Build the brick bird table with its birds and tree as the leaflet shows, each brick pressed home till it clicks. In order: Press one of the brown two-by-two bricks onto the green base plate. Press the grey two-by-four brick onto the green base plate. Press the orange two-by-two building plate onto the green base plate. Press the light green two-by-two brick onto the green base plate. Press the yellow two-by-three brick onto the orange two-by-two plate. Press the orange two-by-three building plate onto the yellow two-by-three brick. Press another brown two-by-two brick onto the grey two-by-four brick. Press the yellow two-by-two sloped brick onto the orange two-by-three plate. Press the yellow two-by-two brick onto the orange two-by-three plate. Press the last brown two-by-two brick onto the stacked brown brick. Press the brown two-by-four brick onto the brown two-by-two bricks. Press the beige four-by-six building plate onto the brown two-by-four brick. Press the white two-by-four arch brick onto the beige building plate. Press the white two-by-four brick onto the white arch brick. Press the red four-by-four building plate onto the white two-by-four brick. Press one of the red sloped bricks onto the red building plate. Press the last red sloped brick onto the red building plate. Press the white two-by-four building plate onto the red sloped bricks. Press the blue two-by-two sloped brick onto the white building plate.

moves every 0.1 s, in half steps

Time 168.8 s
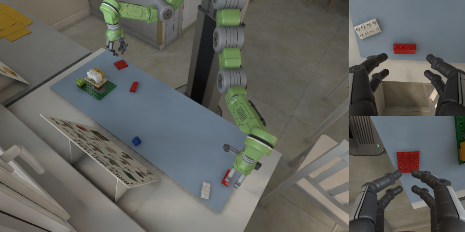C554 R430703510500600500418500443018t518483647i518517647m482517646r482483646e492662551 L571703336500600500556500583075t519545647i518454647m482454647r482546647e564652411

R500510497 L501510498e500508497
R499518494 L499520494
R498520496 L498520496
R497512497 L498508499
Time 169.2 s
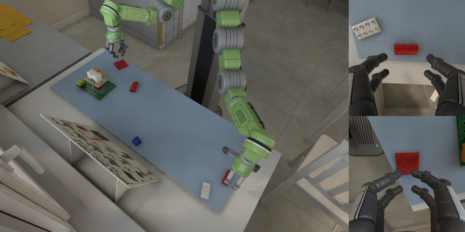C554 R430706509500600500418500443018t518483647i518517647m482517646r482483646e491665551 L571706335500600501556499583075t519545647i518454647m482454647r482546647e563653410

L499504504
hold
hold
hold
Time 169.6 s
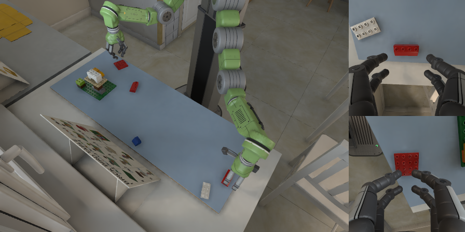C554 R430707509500600500418500443018t518483647i518517647m482517646r482483646e491665551 L571707335500600500556500583075t519545647i518454647m482454647r482546647e563653411

R502528501498498499500 L499528502499498502500
R500554500 L499554502
R500552500500498500500 L499554502
R502534501 L499538502t500497500i500503500m500502500r500497500
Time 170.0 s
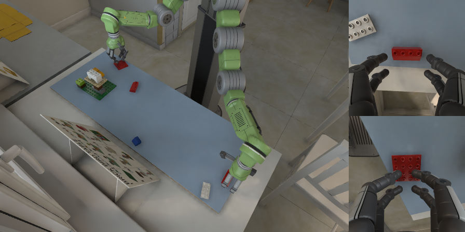C554 R430715508501600500419500442018t518483647i518517647m482517646r482483646e492669551 L571715335500600500556500583075t519545647i518454647m482454647r482546647e563655411

R502520504 L500522503t500492500i500508500m500508500r500492500
R500512503t500503500i500497500m500498500r500502500 L502510504t500488500i500512500m500511500r500488500
R500506503t500505500i500495500m500496500r500505500 L503502503t500488500i500512500m500511500r500488500
R500504503i500495500 Li500507500m500512500r500488500
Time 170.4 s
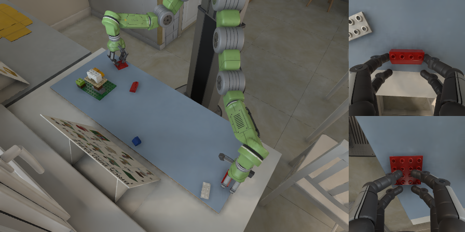C554 R430718509500600500419500442013t518485646i518515647m482516646r482484647e492670551 L571719335500600500556500583060t519537647i518461647m482463647r482536647e563655411

Rt500504500i500496500m500496500r500505500 L500498503498498499500t500501500i500499500m500512500r500488500
Rt500511496i500484494m500485494r500515494 Lt500494499i500509499m500507499r500493499
Rt500522489i500470483m500471484r500528484 Lt500480495i500528493m500522492r500478493
Rt500522488i500467481m500471483r500529483 Lt500467489i500545484m500535483r500465483
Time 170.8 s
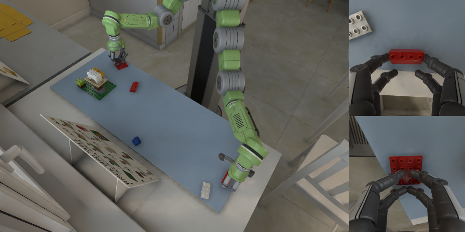C554 R430718508500600500419500442006t518489646i518512647m482506643r482495644e492670551 L571719335500600500555500584058t519536647i518462647m482476645r482523645e563655412

Rt500517491i500473486m500482490r500518490 L500492503t500464487i500549480m500536481r500464481
Rt500514493i500477488m500486493r500514493 L500482503t500462486i500552478m500524487r500476487
Rt500512494i500481491m500489495r500510495 L499470502t500462486m500518492r500482492
Rt500510495i500483492m500492496r500508496 L499462502
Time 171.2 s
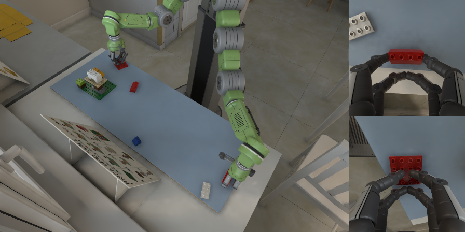C554 R430718508500600500419500442006t518489646i518512647m482506643r482495643e492670551 L571716335500600499555500584056t519534646i518462646m482494638r482505638e563655412

R502496504t500509496i500485493m500493497r500507497 L500472503m500518491r500482490
R503488503i500486494m500494498r500506498 L500488503
R502472501t500508497 Lm500519489r500482488
R498458499
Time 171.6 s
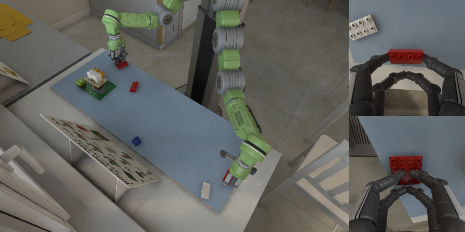C554 R430715509500600500419500442006t518489646i518512647m482506644r482494644e492669551 L570712334500600499555500584056t519534646i518462646m482494640r482505639e563655411

R489450478500496500500i500487495m500495498r500505498
R479444457500492500500t500507497i500489495m500496498r500504498
R468432438500488500500i500490496m500497499r500503499 L500498503
R463422425500482500500t500505498i500491496m500498499r500502499e441436443 Le500502500
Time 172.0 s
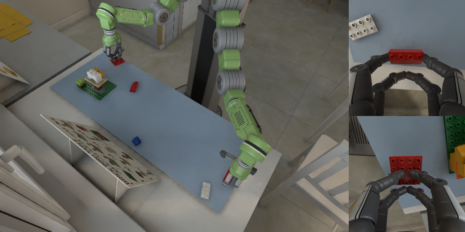C554 R426703500500600500422500437006t518489646i518512647m482506644r482494644e485663545 L571712334500600499555500584056t519534646i518462646m482494640r482504639e563655411

R461416419500478500500i500492497m500499499e439422439 Le498502499
R462418417498478499500r500501499e443418437 Le503500497
R461424416497478500500i500493497e443422435 Le501498496
R459428414499478502500i500492497
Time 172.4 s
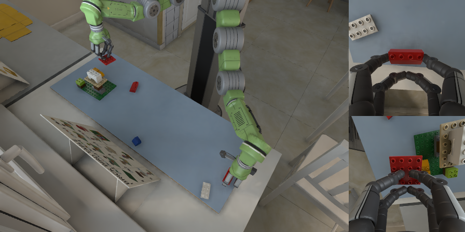C554 R418687482501600500433501426006t518489646i518512647m482507644r482493644e472646531 L571713334500600500555500584056t519534646i518462646m482494640r482504639e563655411

R457438410499480502500i500491496m500497499r500503499
R454452408497482500500t500506498i500490496r500504499
R459480417497486500500m500496499
R468506438t500506497m500497499
